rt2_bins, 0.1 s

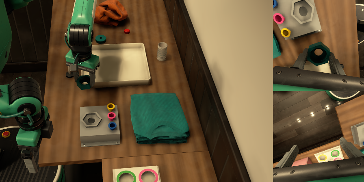R 464 -456 266, 0 0 -100, 0 100 0, 110. L 492 -51 141, 0 1 -100, -97 25 0, 53. Base. Camera 758 -985 1077, -5 69 -72, 99 11 3

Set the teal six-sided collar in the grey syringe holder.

0 128 128 128 128 128 128 0 134 111 123 129 128 125 150 128 128 128
